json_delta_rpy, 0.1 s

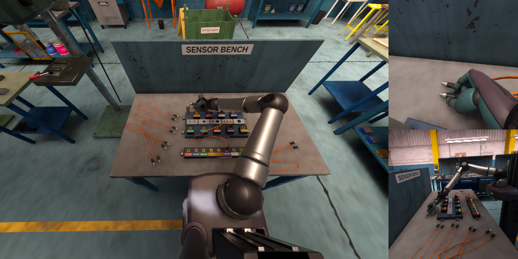R 702 146 14, 4 62 -78, 100 -7 0, 1, tips 16 36 124, 16 60 126, 6 45 65, -10 41 57, -22 41 52. Base. Head 0 57. Camera 13 153 763, 54 0 -84, 0 -100 0

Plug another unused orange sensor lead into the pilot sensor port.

{"arm": {"position": {"x": -0.5, "y": 0.0, "z": 5.8}, "grip": 0.00, "thumb": {"thumb_x": -0.5, "thumb_y": -5.3, "thumb_z": 2.8}, "index": {"index_x": -1.3, "index_y": 5.1, "index_z": 2.2}, "middle": {"middle_x": 0.0, "middle_y": 1.1, "middle_z": -1.5}}}
